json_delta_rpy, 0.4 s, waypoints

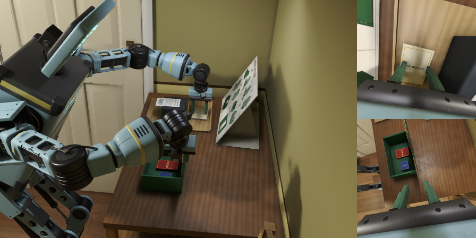R 592 -187 231, 0 45 -89, 100 0 0, 39. L 620 458 30, 0 0 -100, -100 3 0, 50. Base. Camera 700 -1239 1041, -9 84 -53, 99 12 2

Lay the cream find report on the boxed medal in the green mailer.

{"right": {"position": {"x": 0.3, "y": 0.4, "z": 0.3}}, "left": {"position": {"x": 2.2, "y": 0.4, "z": 5.3}, "rotation": {"roll": 0.1, "pitch": 0.1, "yaw": 0.5}, "grip": 0.74}, "base": {"forward": 0.1, "left": 0.0, "turn_left": 0.0}}
